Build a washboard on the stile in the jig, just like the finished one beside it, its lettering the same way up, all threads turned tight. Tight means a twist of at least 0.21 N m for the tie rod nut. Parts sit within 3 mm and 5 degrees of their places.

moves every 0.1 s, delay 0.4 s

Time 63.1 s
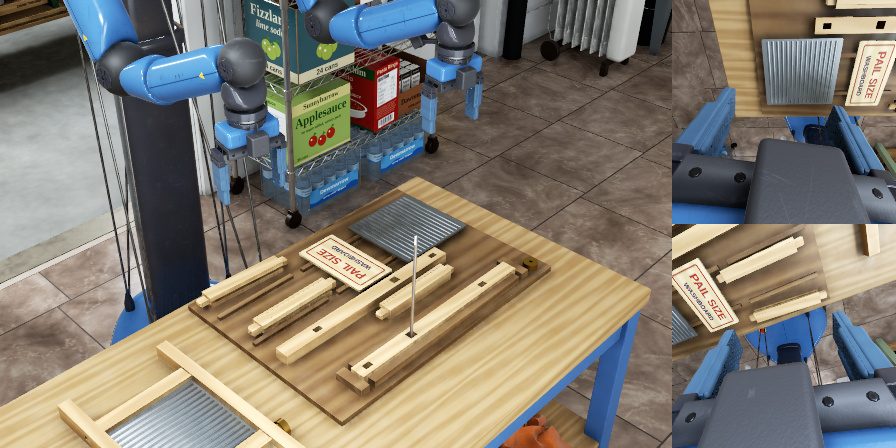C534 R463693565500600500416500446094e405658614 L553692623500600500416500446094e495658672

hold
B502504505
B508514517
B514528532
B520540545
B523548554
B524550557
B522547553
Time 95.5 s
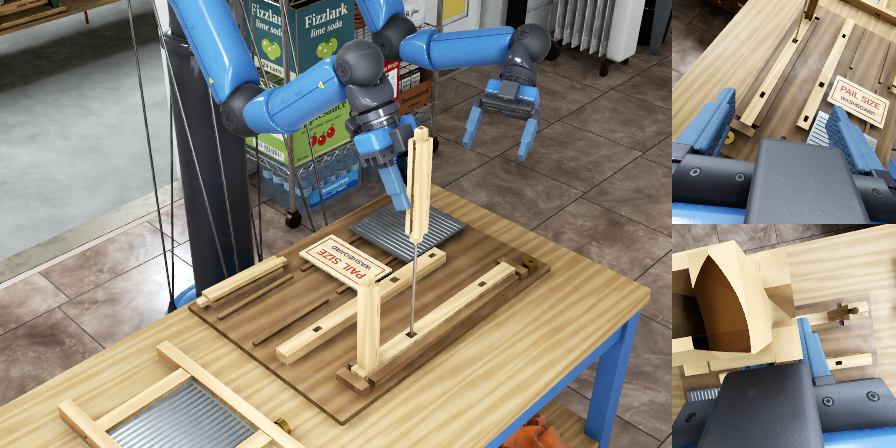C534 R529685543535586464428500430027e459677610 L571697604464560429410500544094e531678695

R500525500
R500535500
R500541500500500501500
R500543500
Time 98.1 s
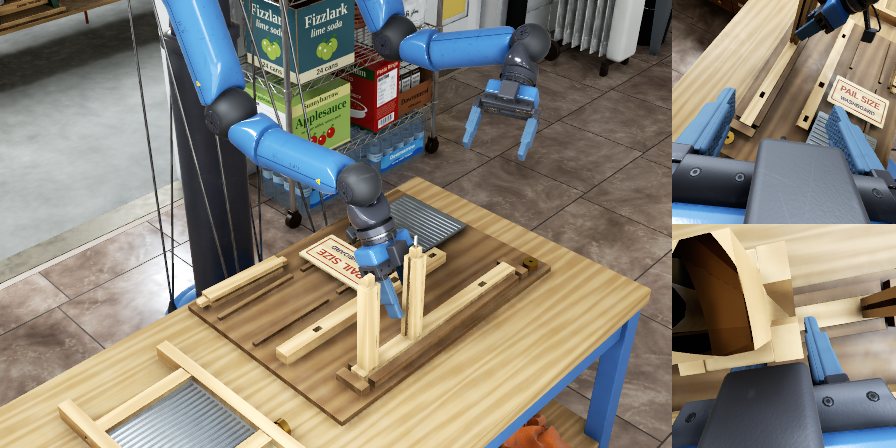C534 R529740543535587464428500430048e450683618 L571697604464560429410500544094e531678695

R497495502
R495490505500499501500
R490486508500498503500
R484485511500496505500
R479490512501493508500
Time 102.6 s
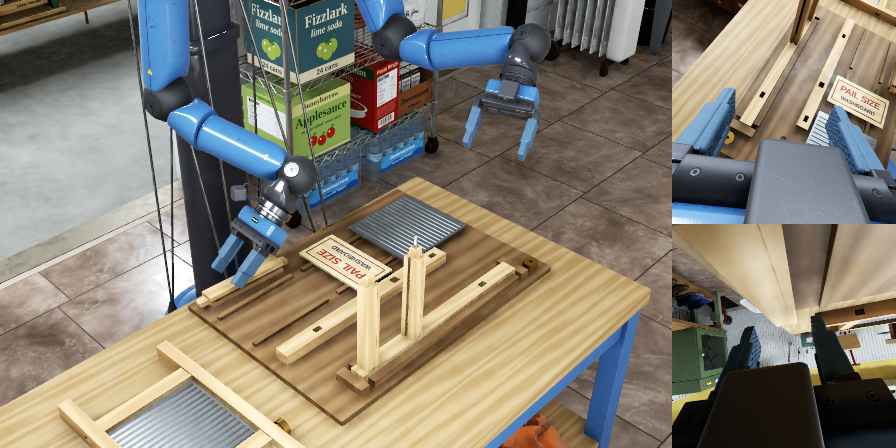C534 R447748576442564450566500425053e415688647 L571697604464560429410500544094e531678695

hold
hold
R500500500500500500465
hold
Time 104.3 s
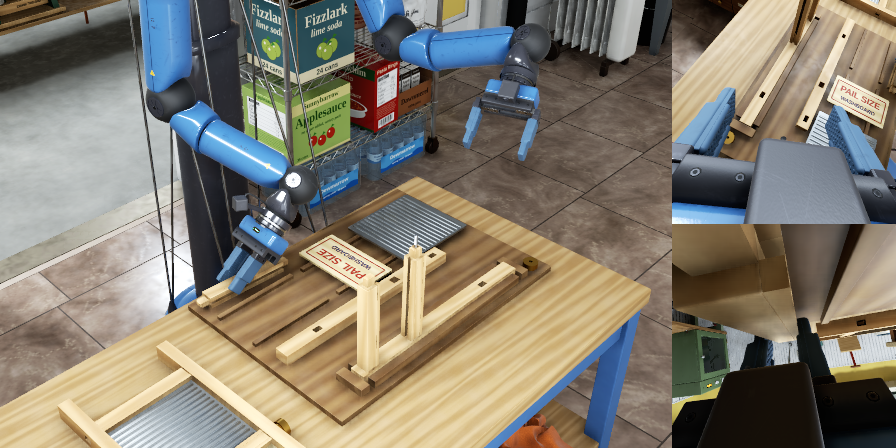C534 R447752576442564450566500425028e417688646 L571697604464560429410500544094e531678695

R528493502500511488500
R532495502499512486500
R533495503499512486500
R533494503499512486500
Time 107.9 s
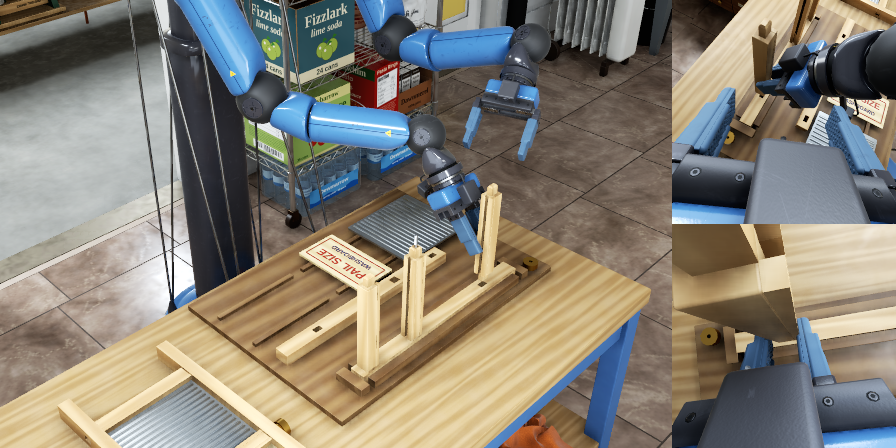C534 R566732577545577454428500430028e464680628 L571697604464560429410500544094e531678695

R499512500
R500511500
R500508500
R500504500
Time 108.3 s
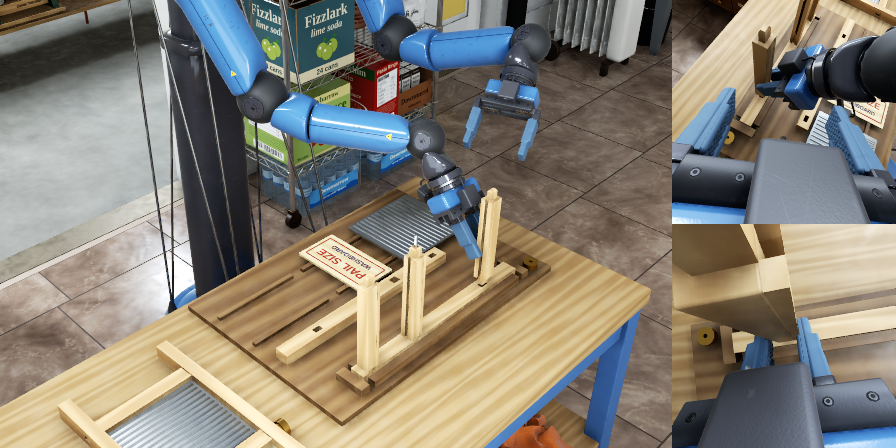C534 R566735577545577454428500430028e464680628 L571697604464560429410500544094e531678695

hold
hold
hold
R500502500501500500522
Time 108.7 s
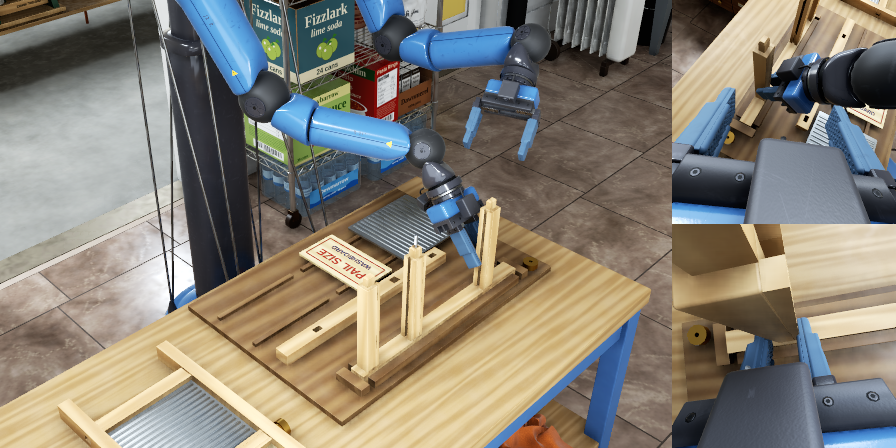C534 R566740577545577454428500430028e465679628 L571697604464560429410500544094e531678695

hold
hold
hold
hold
R500499500
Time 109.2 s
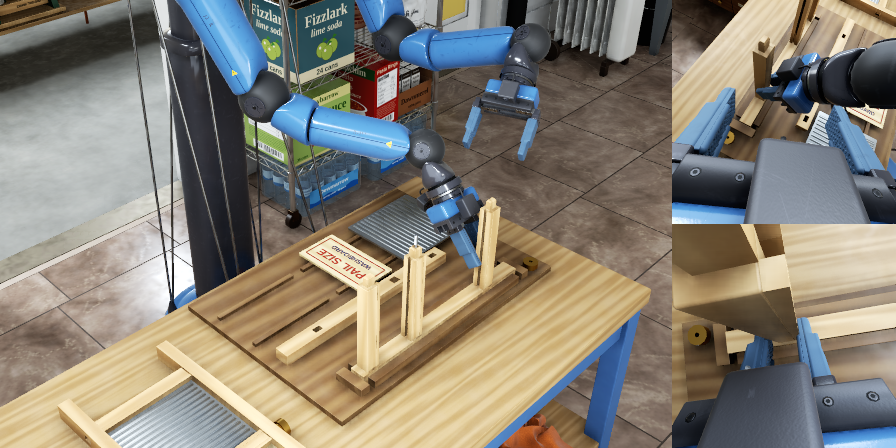C534 R566740577545577454428500430028e465679628 L571696604464560429410500544094e531678695

hold
hold
hold
hold
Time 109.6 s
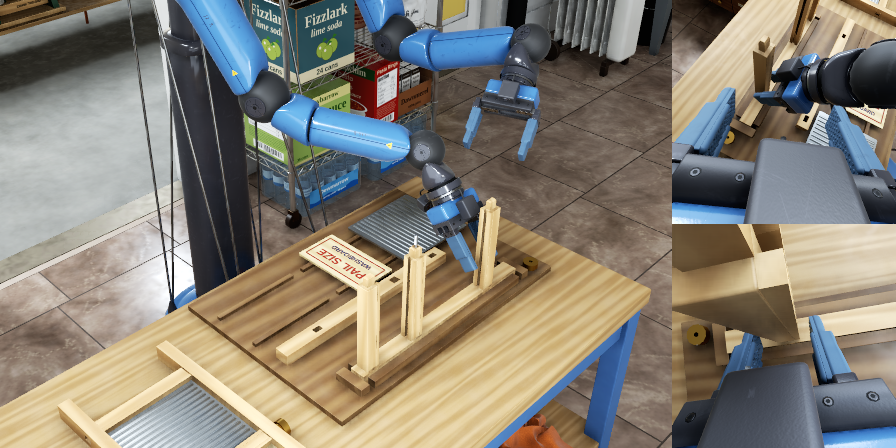C534 R566740577545577454428500430050e465679628 L571697604464560429410499544094e531678695

hold
hold
hold
hold
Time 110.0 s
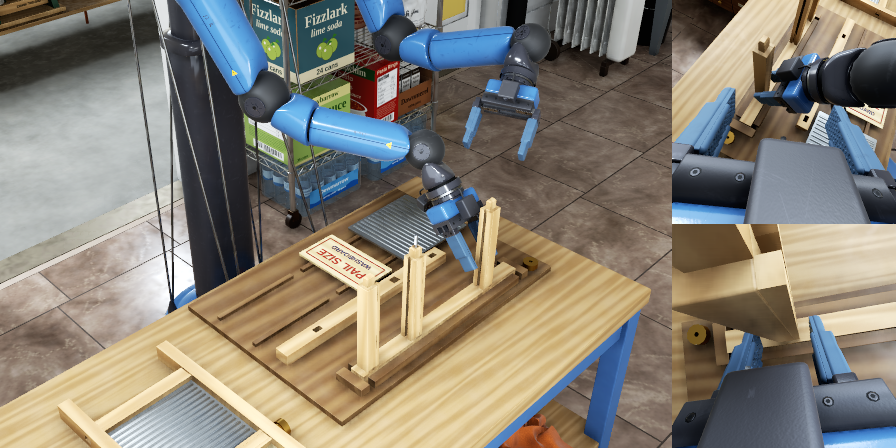C534 R566740577545577454428500430050e465679628 L571697604464560429410500544094e531678695

R497495503 L498501500502501499500
R494491506499499500500 L496504501504503498500
R490487510498498500500 L492507501507505496500
R485486514496496500500 L490510501510507494460
R483490515492493500500 L489513502512508494460
R483496516489490501479 L489516503514508493460
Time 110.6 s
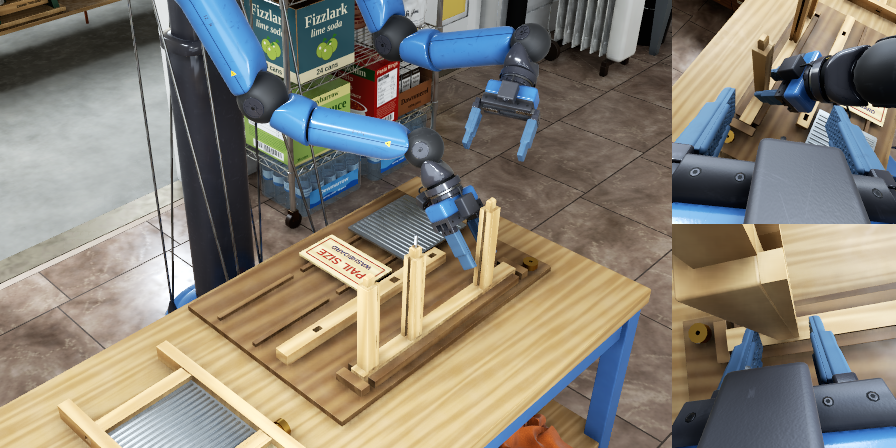C534 R565739578545577454429500430050e464679628 L571697604464562430411500545094e531678694

R483501517488489501500 L491518503514508493500
R484503517487488500500 L492521504513509493500
R484503517486487500500 L493524504513509493460
R483502517486488501500 L494526505513509493460
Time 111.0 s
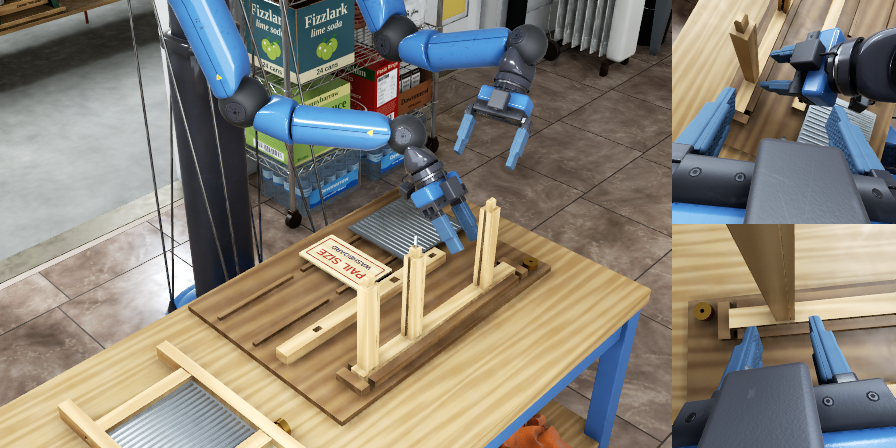C534 R559734584549573452435493424050e455684632 L567702605463575445416499555094e531676691

R483502517486488501500 L494531506513509492460
R483502517487487500500 L493535507512509492464
R483503517487487500500 L492539507510508493500
R483503517486488500500 L491542508507506494500
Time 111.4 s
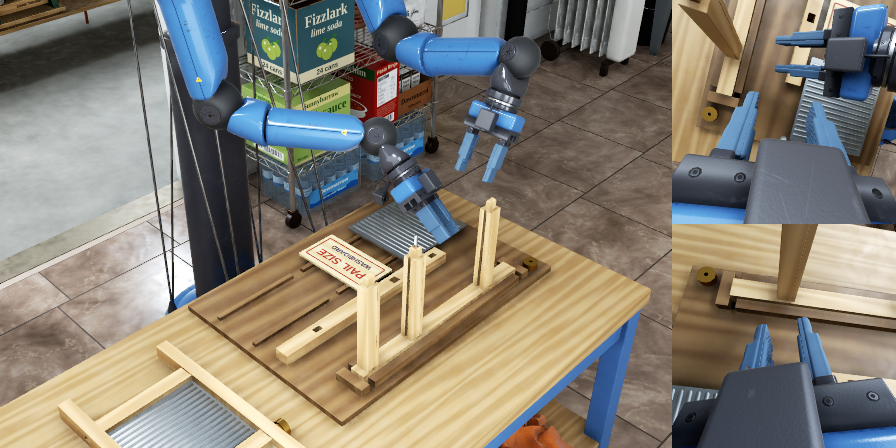C534 R551735592558563448450476417029e441688637 L563713607466588467424495565043e530674685

R483503518486488501500 L487541508503503496500
R484502519487488501500 L484538508498501497500
R484502518487488500500 L482532507494498499500
R483503518487487500500 L482524505492496501500
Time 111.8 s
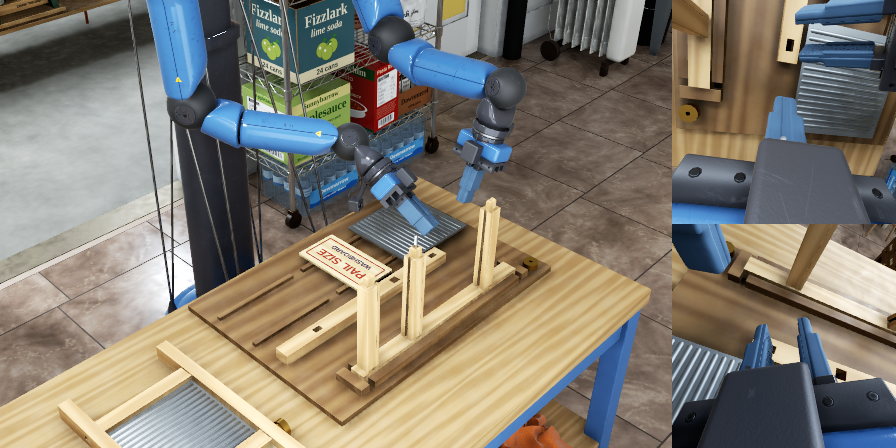C534 R544736599567552448467458415029e428689640 L560729610473595487433491573000e528673681

R482503518487487501500 L487514503493496501500
R483503518486488501500 L492507502495497501500
R483503518486488500500
R483503519487488500500 L499501500
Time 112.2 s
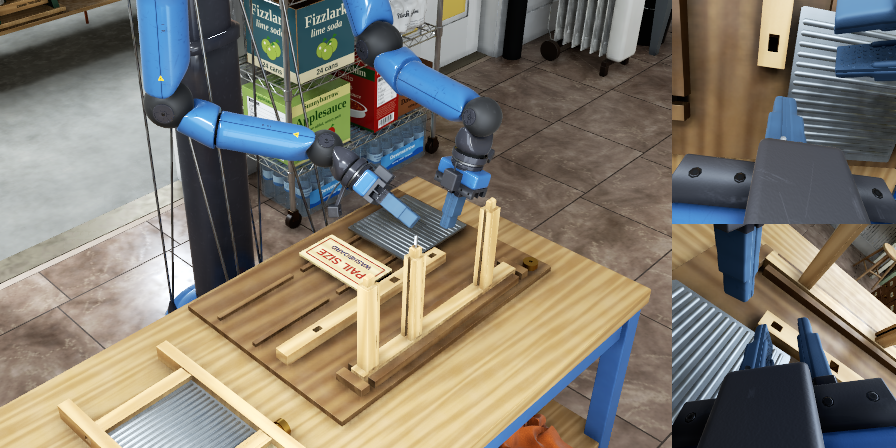C534 R536737607576542451483440422029e417688641 L553745613476595483432496573000e522678686

R483503519487487501500
R483503519487487501500
R483503519487488500500
R483503519486488500500
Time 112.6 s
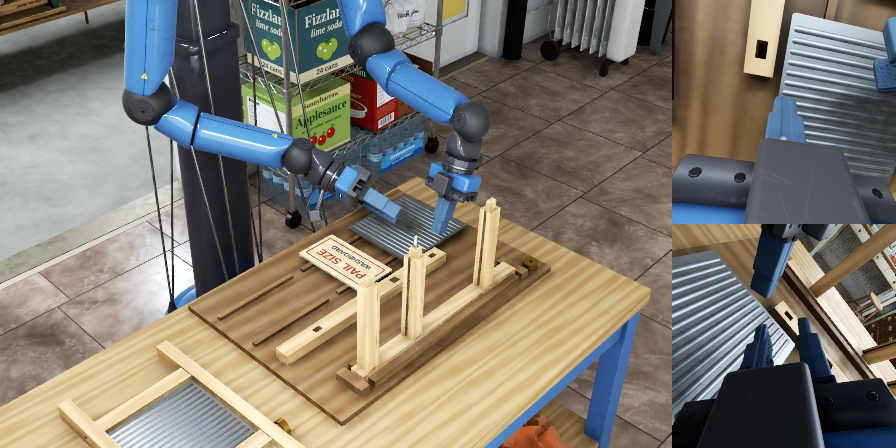C534 R528739616585534459498425434029e407687641 L550748614475594476430500571000e518681692

R483503519486487501500
R483503519487487501500
R484502519488489500500
R486502517489490500500
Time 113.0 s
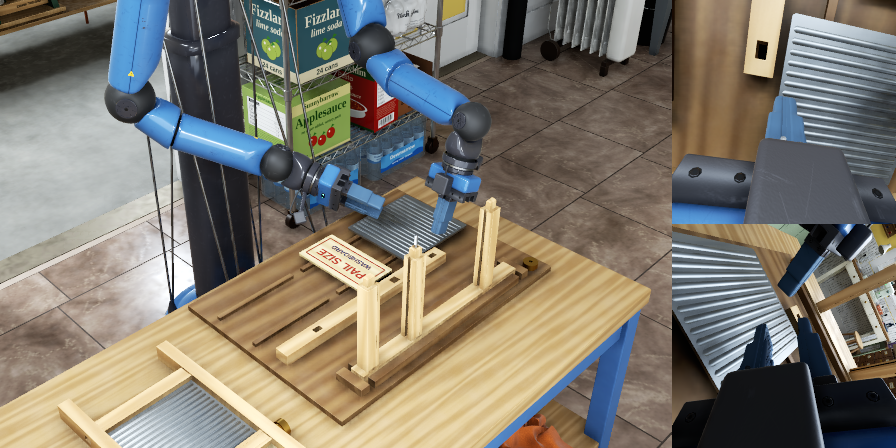C534 R521740624591527470510413451029e399685639 L550748614475594476430500571000e518681692

R490502512492492500500
R494501507495495500500
hold
R499500501
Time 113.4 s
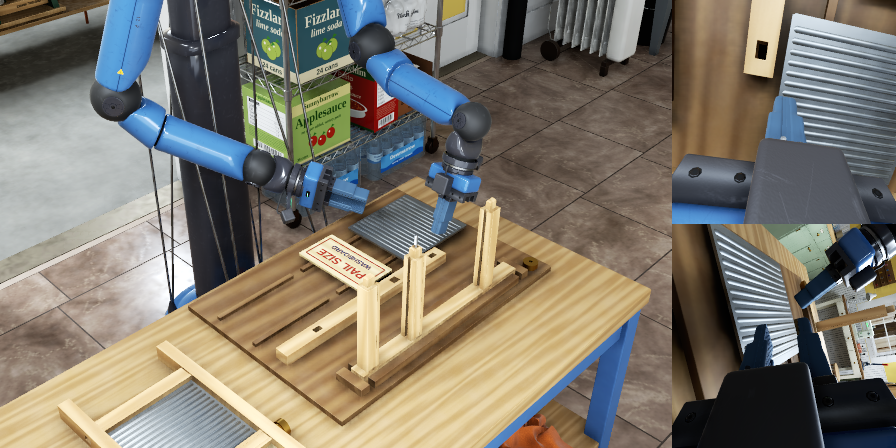C534 R513742633595524481518406472029e392682637 L550748614475594476430499571000e518681692

hold
hold
hold
hold
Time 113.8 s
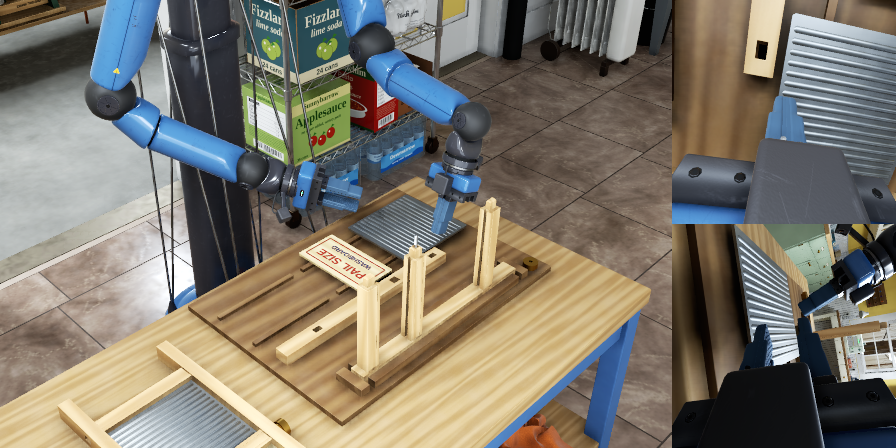C534 R511742635596523486520404479029e390681636 L550748614475594476430499571000e518681692

hold
hold
L500500499
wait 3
L499502500
L500505500
L500508500499501500500
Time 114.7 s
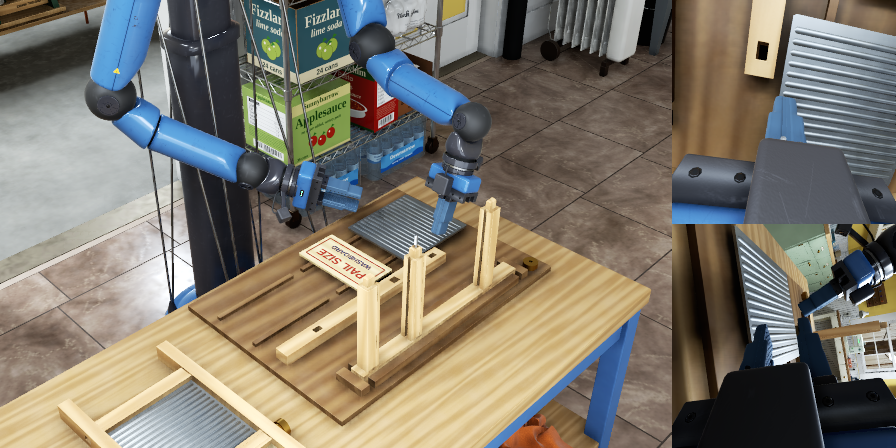C534 R511742635596523486520404479029e390681636 L550748613475594476430499571000e518681691

L500510500
L500510500
L501507499
L500506500
L500505500
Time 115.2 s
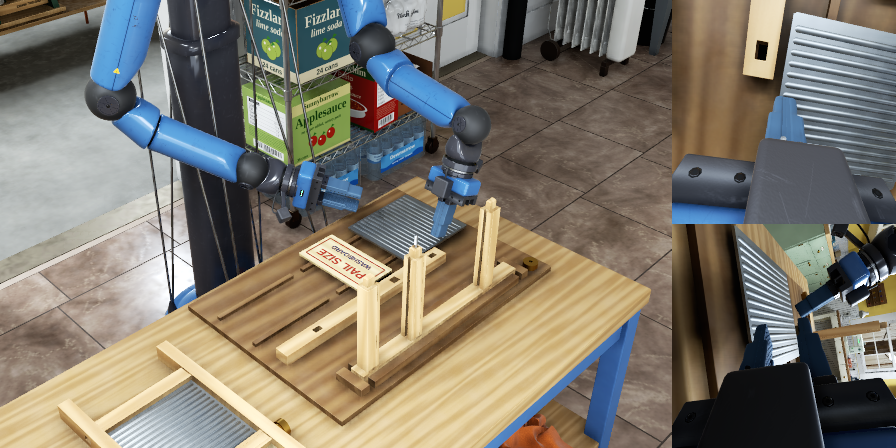C534 R511742635596523486520404479029e390681636 L550750613475594476430500572000e518681691

hold
hold
R504501499499500500500
R508503499
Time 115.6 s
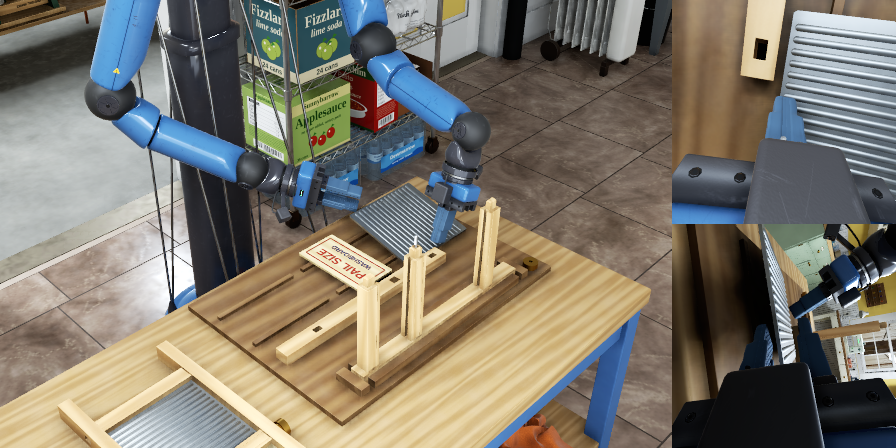C534 R511742635596523486520404479029e390681636 L550753613475594476430500572000e519680691

R514505498
R520507497499500499500
R522507496
R522506496
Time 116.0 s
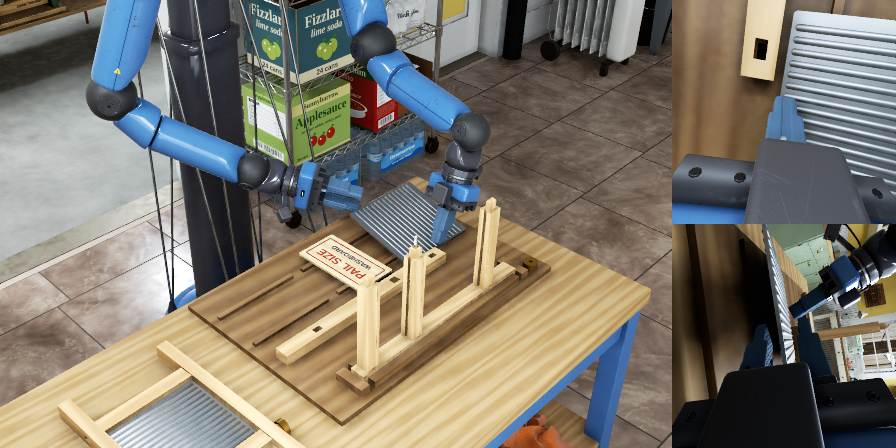C534 R512743635596523486520404480029e391682636 L550753613475594476430500572000e519680690

R521505497
R519504497
R514503497
R508502498
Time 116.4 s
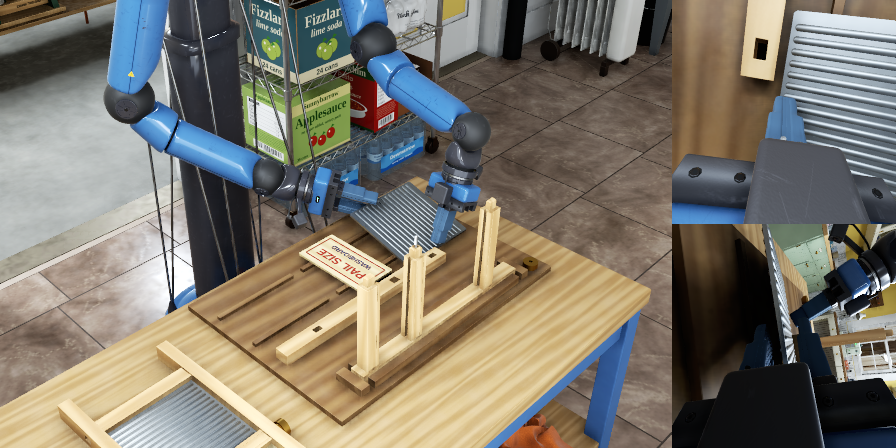C534 R520746634597521486519404481029e399685639 L550753613475594476430500572000e519680690

hold
hold
R500500500500500500471
hold
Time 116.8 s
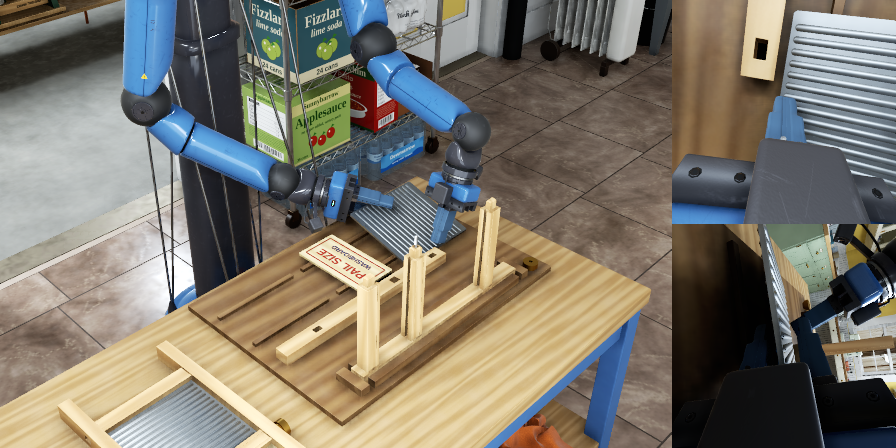C534 R527747633597521486519404481029e406687640 L550753613475594476430500572000e519680690

hold
hold
hold
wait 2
R501499499
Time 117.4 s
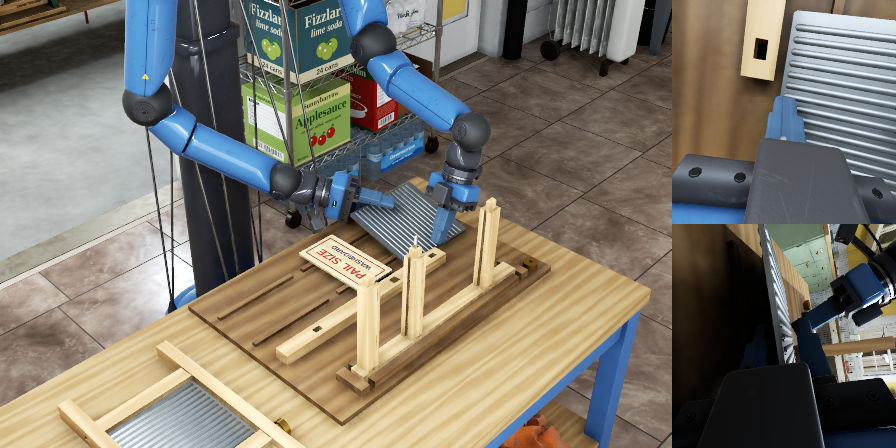C534 R528747633597522486519404481029e407687640 L550753613475594476430500572000e519680690

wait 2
L500499501
R501498499 L499493501
R501493500 L500480500
R500486501 L500470500
